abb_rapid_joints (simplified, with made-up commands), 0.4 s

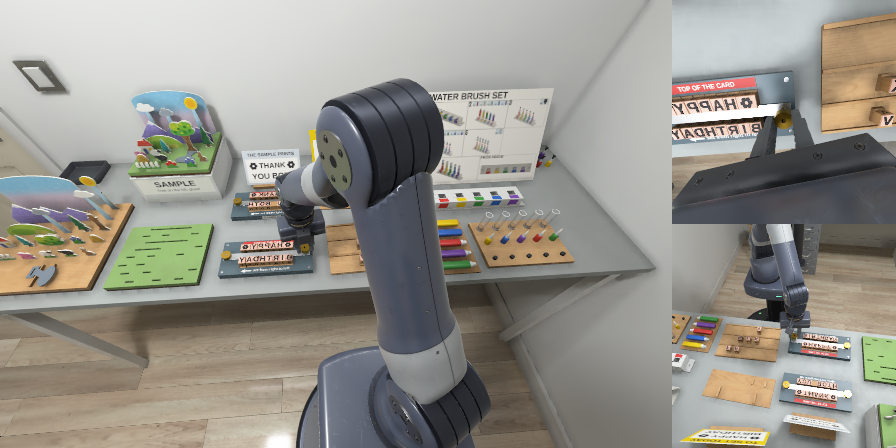R joints -28 37 94 0 48 -163, 438 203 59, 0 0 -100, 19 -98 0, 24. Torso joints 486. Base. Camera 16 149 685, 62 -5 -78, -7 -100 0
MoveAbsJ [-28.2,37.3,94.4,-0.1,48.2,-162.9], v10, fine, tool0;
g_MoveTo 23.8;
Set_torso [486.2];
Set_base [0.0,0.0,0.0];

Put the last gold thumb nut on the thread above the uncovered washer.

MoveAbsJ [-28.1,37.9,94.1,-0.1,47.9,-163.0], v10, fine, tool0;
g_MoveTo 0.0;
